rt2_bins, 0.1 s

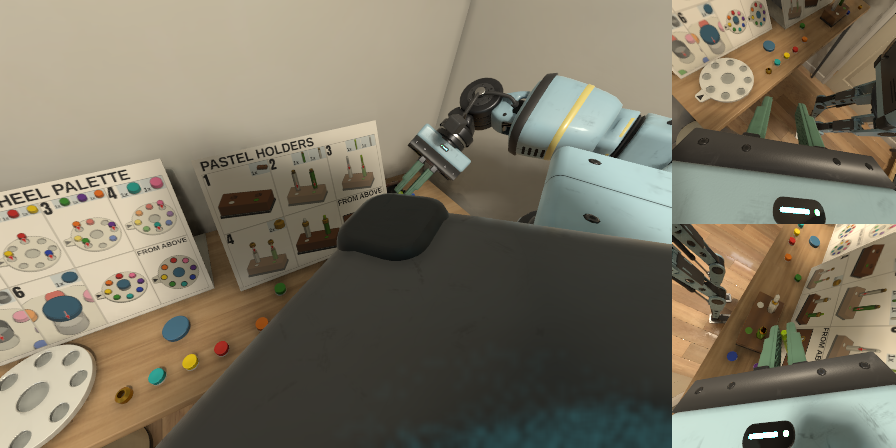R 255 -495 207, 31 66 -69, 89 5 45, 10. L 412 296 248, 7 -77 -63, -99 -10 2, 34. Base. Head -54 46. Camera 120 -66 548, 41 -57 -72, -81 -58 0

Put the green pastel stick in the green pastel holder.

0 128 133 128 136 136 119 255 128 128 128 128 128 128 177 128 128 128 128 128
